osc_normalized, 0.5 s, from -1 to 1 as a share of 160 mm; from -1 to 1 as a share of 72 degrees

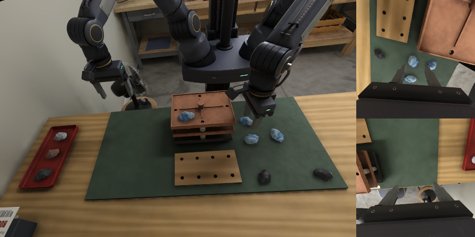R 391 -463 197, 0 0 -100, 0 -100 0, 90. L 499 -5 131, 0 0 -100, -99 -15 0, 49. Base. Camera 875 -195 615, -64 -8 -77, 0 99 -11

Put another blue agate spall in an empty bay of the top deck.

[0.000, 0.000, 0.000, 0.000, 0.000, 0.000, -0.64, 0.019, 0.125, -0.359, 0.000, -0.004, 0.054, -0.08, 0.000, 0.000, 0.000]
